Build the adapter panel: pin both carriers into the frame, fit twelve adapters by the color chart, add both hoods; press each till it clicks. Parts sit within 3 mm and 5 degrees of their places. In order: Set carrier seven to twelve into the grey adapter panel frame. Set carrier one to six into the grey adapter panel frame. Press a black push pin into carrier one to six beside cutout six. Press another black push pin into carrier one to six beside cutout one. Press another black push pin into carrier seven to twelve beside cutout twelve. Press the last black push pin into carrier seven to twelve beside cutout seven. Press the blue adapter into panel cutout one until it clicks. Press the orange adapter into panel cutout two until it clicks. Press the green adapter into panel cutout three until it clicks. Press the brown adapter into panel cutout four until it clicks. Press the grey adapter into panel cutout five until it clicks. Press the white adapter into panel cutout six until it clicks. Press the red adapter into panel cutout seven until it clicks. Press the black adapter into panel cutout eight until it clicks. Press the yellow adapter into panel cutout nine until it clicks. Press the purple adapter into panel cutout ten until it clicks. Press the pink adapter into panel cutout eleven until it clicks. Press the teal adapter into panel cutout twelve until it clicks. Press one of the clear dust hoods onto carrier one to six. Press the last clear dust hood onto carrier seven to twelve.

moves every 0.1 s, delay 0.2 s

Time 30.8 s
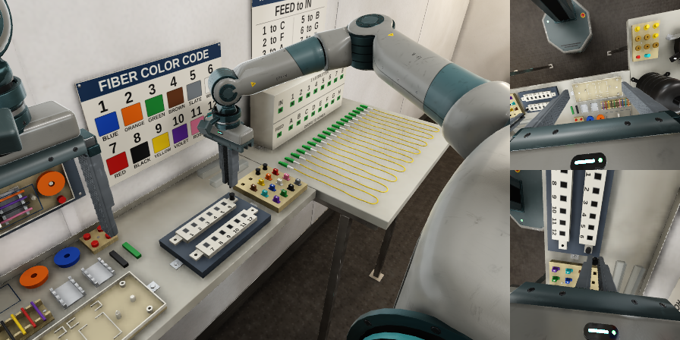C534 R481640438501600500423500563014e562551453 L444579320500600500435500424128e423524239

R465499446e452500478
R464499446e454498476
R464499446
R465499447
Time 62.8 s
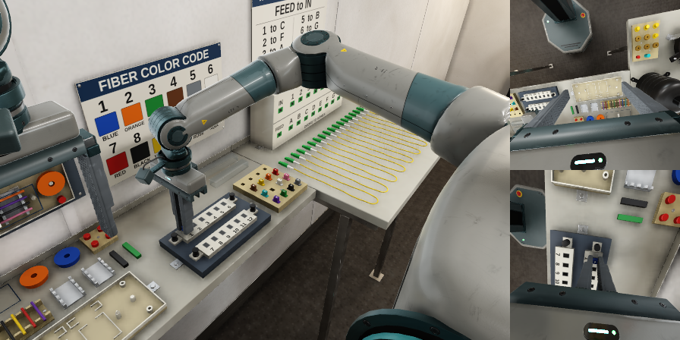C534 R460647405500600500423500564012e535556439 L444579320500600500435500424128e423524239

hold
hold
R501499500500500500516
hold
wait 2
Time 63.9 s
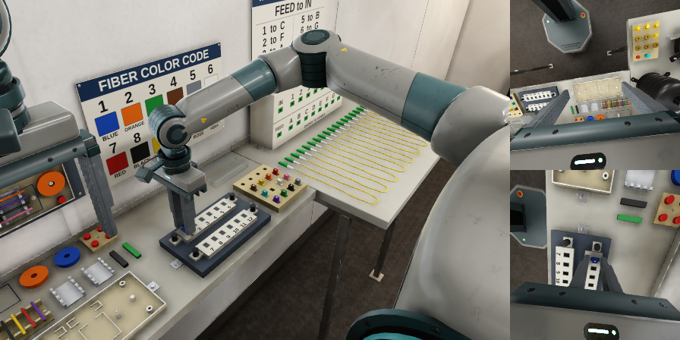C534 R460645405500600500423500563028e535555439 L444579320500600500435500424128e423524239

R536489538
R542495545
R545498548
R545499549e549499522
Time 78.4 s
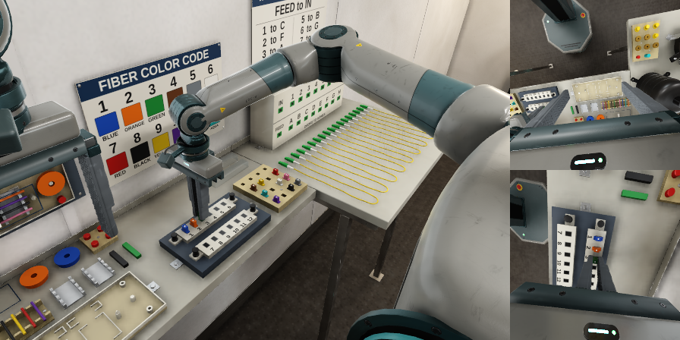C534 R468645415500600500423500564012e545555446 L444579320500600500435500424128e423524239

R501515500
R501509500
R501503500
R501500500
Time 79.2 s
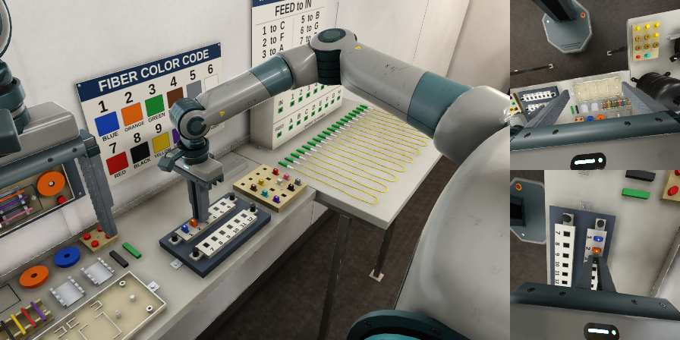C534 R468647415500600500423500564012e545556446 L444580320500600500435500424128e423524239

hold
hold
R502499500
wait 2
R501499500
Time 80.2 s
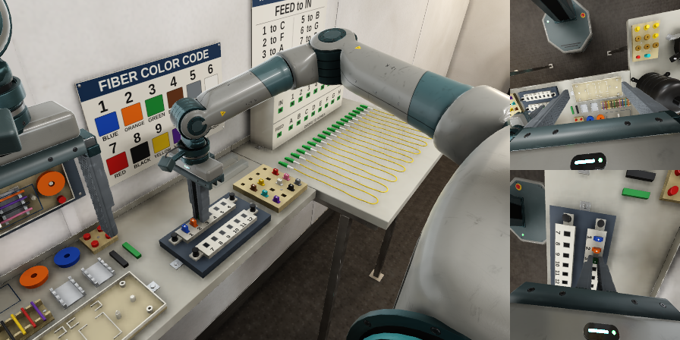C534 R468647415500600500423500564025e545556446 L444579320500600500435500424128e423524239

hold
R501493499
R502485500
R511480510
R524481523
R537487537
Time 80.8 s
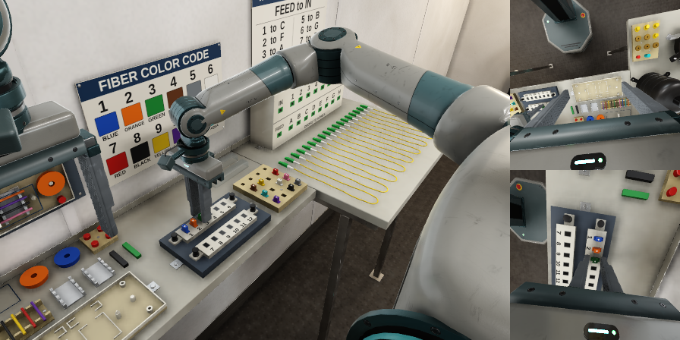C534 R468644415500600500423500563028e546554446 L444579320500600500435500424128e423524239

R545493545
R548497550e553499520
R549499551e552499517
R549499550
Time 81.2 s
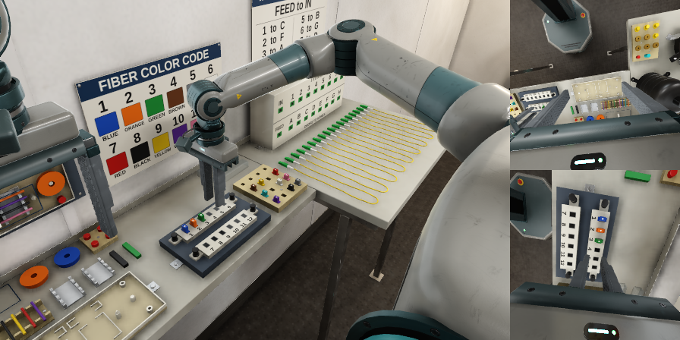C534 R478640425500600500423500564028e557553452 L444579320500600500435500424128e423524239

R548500548
R538507538
R524516524
R511517511
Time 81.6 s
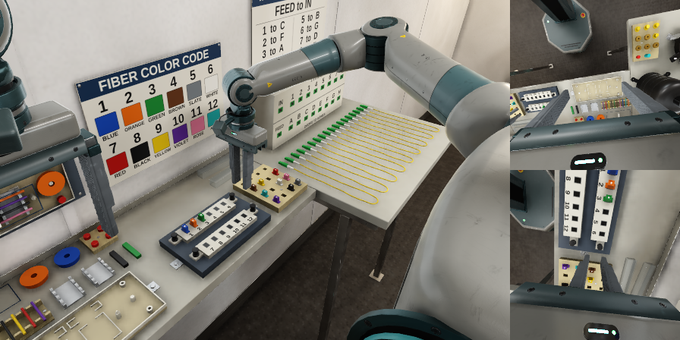C534 R496640445499600500423500563028e580553458 L444579320500600500435500424128e423524239

hold
hold
hold
hold
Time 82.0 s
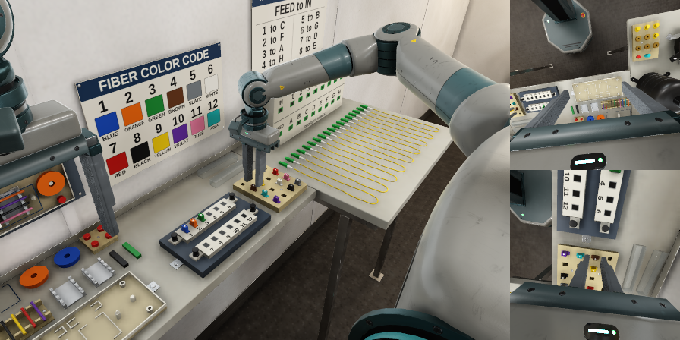C534 R500645449500600500423500563028e583556459 L444579320500600500435500424128e423524239

R501499499
hold
hold
hold
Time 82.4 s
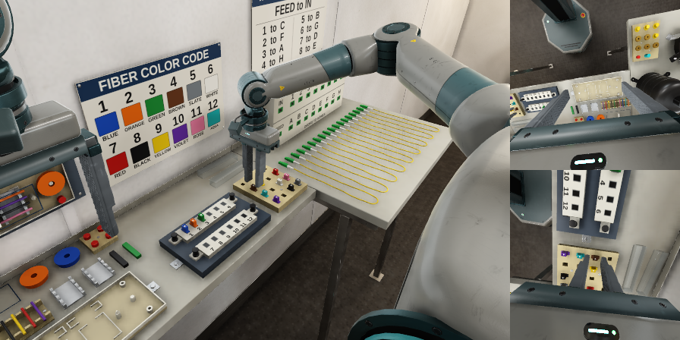C534 R500645449500600500423500564028e583556459 L444579320500600500435500424128e423524239

hold
R501505499
R500511499
R500514499
R500512499
hold
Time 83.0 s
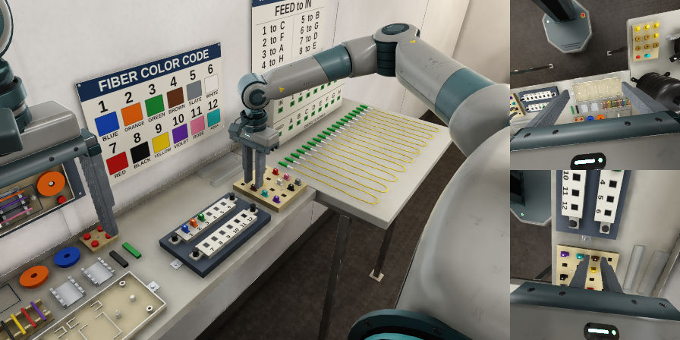C534 R500646449500600500423500564028e582557459 L444579320500600500435500424128e423524239

R501502499
hold
R502499499500500500473
hold
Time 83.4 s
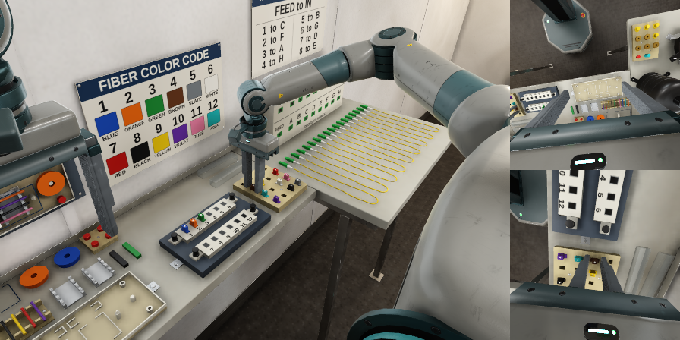C534 R500650449500600500423500564028e582559459 L444579320500600500435500424128e423524239

hold
hold
R500497500
R500488499
R499477498
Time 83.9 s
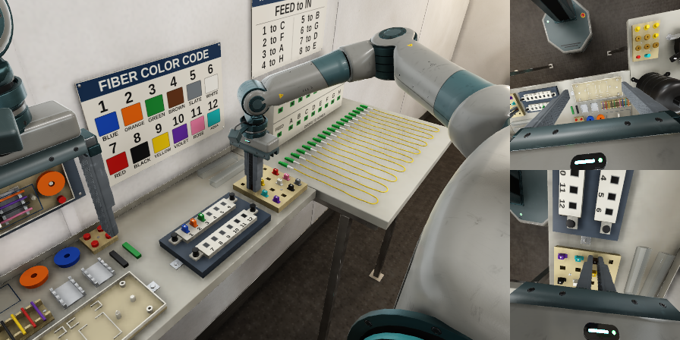C534 R500650449500600500423500564012e582558459 L444579320500600500435500424128e423524239

R492471489e489483497
R482473480
R471482468
R464491461
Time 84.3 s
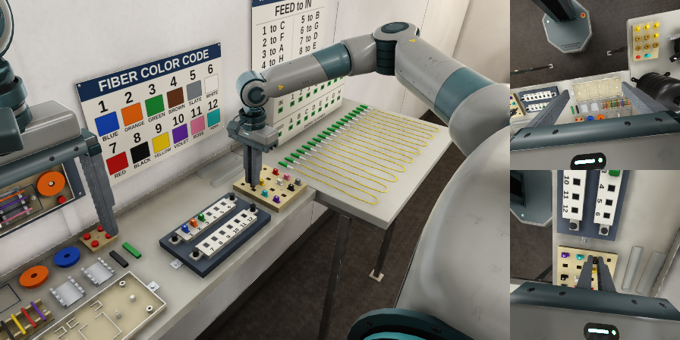C534 R499643447500600500423500563012e582556459 L444579320500600500435500424128e423524239

R460497457
R459500456
R460500457
R463500459e453501482
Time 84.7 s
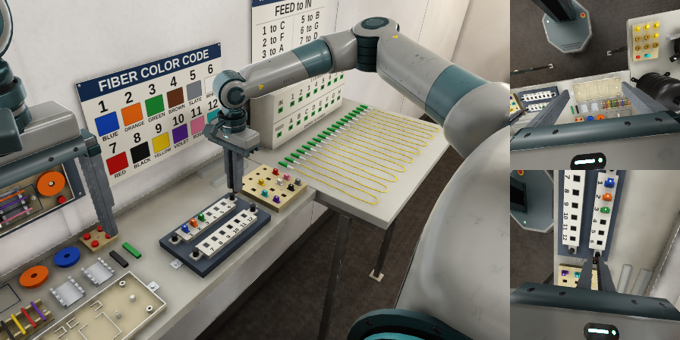C534 R484640433500600500423500564012e565553454 L444579320500600500435500424128e423524239

R471503468e462501484
R481507478
R491507489
R497504496
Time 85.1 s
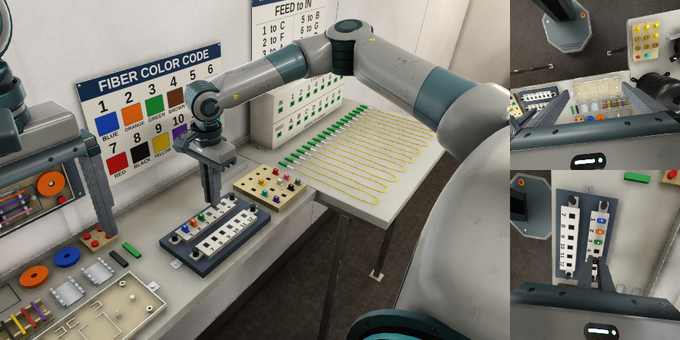C534 R474641422501600500423500564012e553553450 L444579320500600500435500424128e423524239

hold
hold
hold
hold
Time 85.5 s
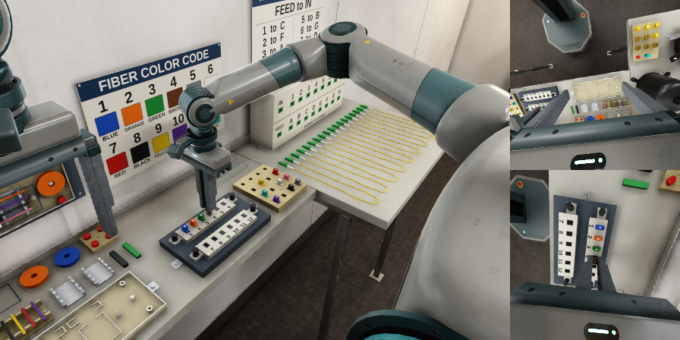C534 R472642420500600500423500564012e550554448 L444579320500600500435500424128e423524239

hold
R502499500
hold
hold
R502499500
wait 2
R501501499
R500504499
R500509499
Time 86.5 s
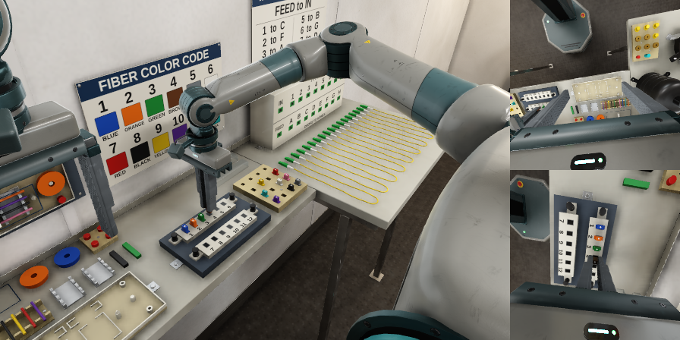C534 R473642420500600500423500564012e550554448 L444579320500600500435500424128e423524239

R500512499
R501516500
R502519500
R502519500
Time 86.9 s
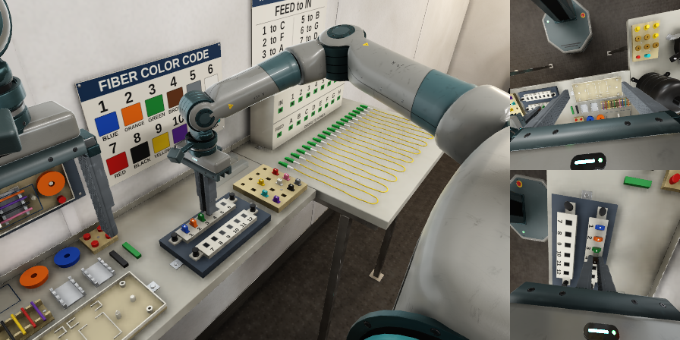C534 R472645420500600500423500564012e550555448 L444579320500600500435500424128e423524239

hold
R502509500
R502503500
R502500500
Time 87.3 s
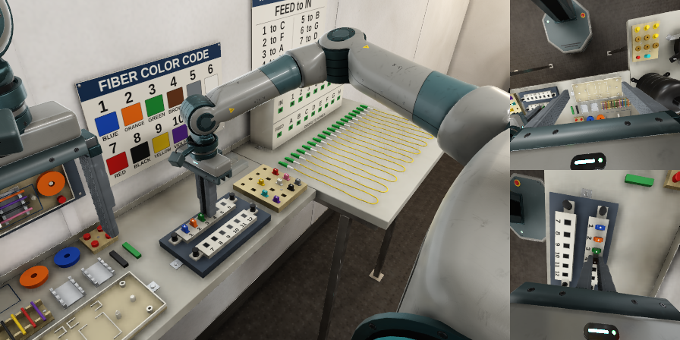C534 R472647420499600500423499564012e549557448 L444579320500600500435500424128e423524239

R502498500
R502497500
hold
hold
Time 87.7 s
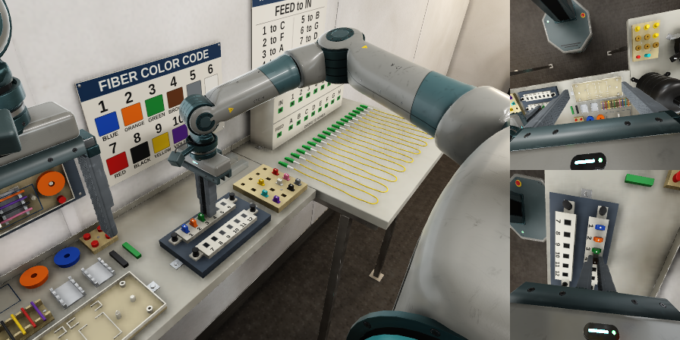C534 R472647420500600500423500563012e549557448 L444580320500600500435500424128e423524239

hold
hold
R502499500
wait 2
R501499499
R501499499500500500516
hold
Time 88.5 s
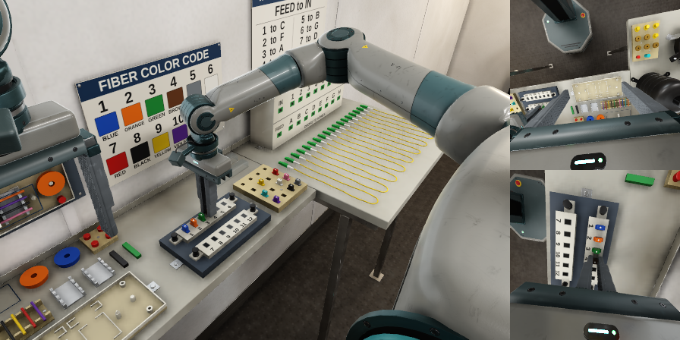C534 R472647420500600500423500564012e550556448 L444579320500600500435500424128e423524239

R501499500
R501493500
R501486500
R512481506
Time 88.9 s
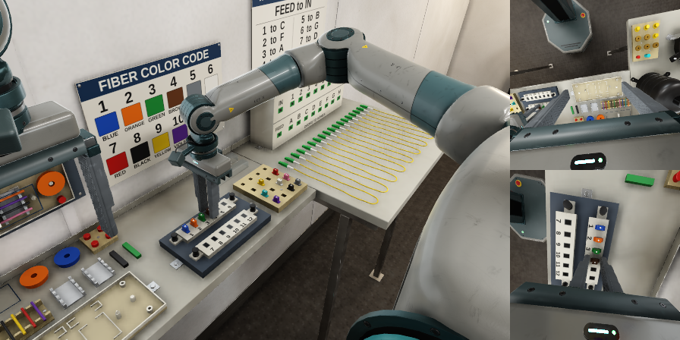C534 R472647420500600500423500564028e550556448 L444579320500600500435500424128e423524239

R527481515
R543486525
R554492532
R559497535e558497518
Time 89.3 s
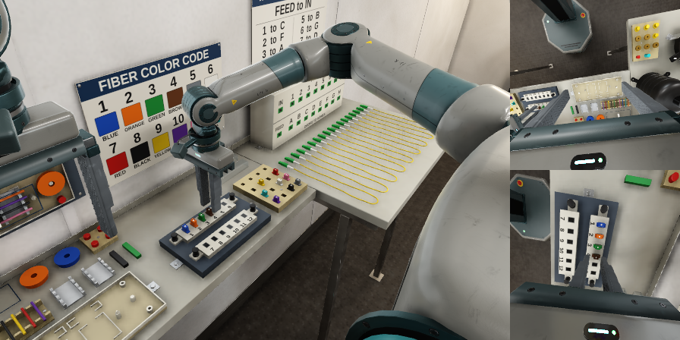C534 R475642421500600500423500563028e553554450 L444579320500600500435500424128e423524239

R560499535
R560500535
R560500534
R561499535
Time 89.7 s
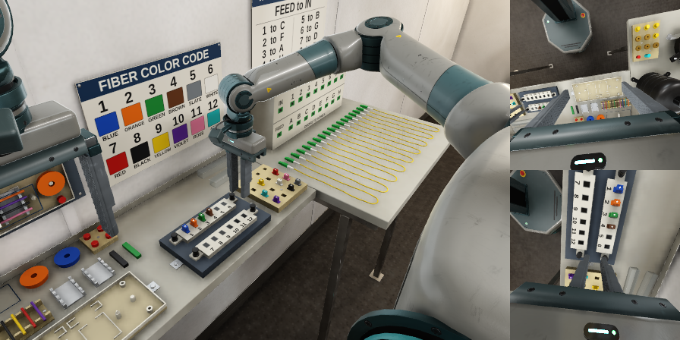C534 R494640433499600500423500563028e574552457 L444579320500600500435500424128e423524239

R561499535
R560499535e561502499
R559500534
R547506527
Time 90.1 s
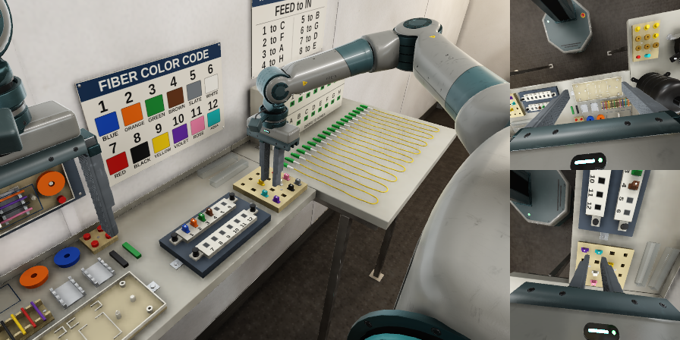C534 R514640445499600500423500563028e597554460 L444579320500600500435500424128e423524239

R530515517
R514517507
hold
R501503500
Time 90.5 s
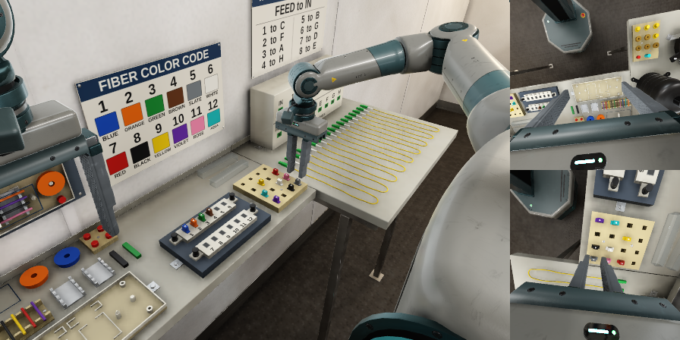C534 R532643456499600499423500563028e615557459 L444579320500600500435500424128e423525239

hold
hold
hold
hold
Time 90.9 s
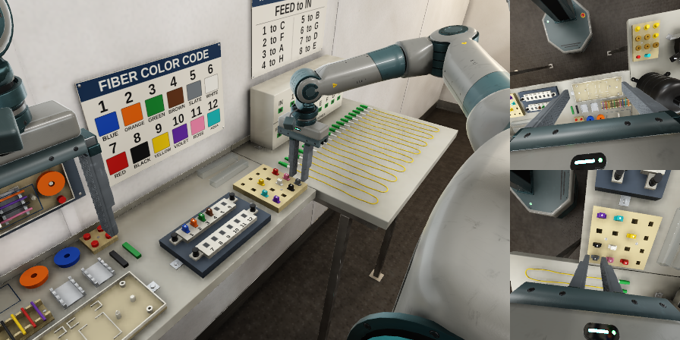C534 R532645456500600500423500563028e615557459 L444579320500600500435500424128e423525239

hold
R499499498
R499499498
hold
hold
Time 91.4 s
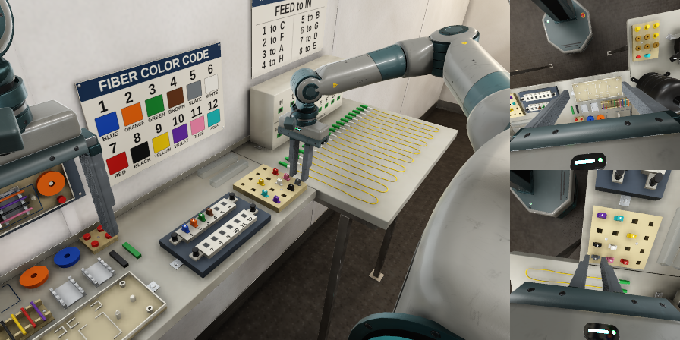C534 R532645456500600500423500564028e615557459 L444579320500600500435500424128e423525239

hold
R501505499
R501510499
R501513499
R500511499
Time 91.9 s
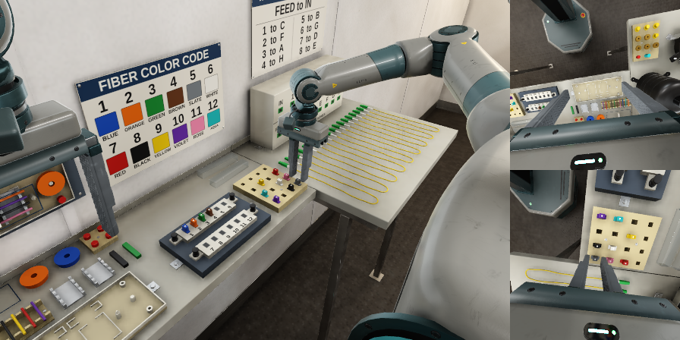C534 R532646456500600500423500563028e615558459 L444579320500600500435500424128e423525239

R500507500
hold
R501500499
R501499499500500500473
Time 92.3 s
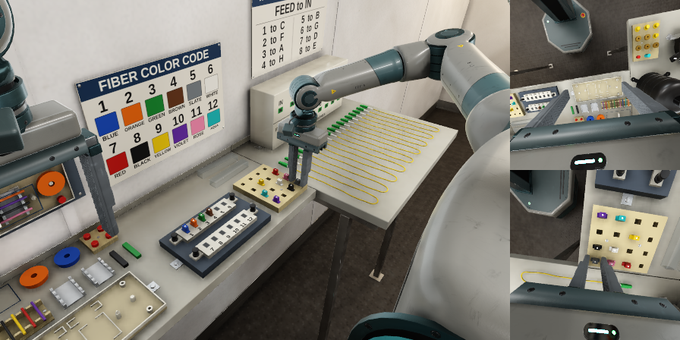C534 R532649456500600500423500563028e614559459 L444579320500600500435500424128e423525239

hold
hold
hold
R500497499
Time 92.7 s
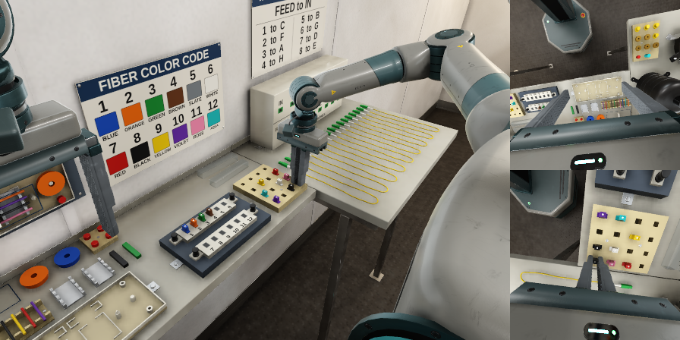C534 R532650456500600500423500564012e614559459 L444579320500600500435500424128e423525239

R501487499
R499477498
R488471492
R475473485e474486503
R461483477e457487504
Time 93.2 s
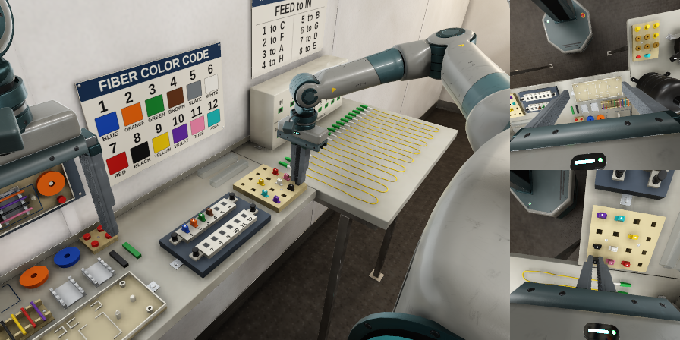C534 R532645456500600500423500564012e614557459 L444579320500600500435500424128e423525239

R452491472e445489503
R447498469
R446498469
R446498468
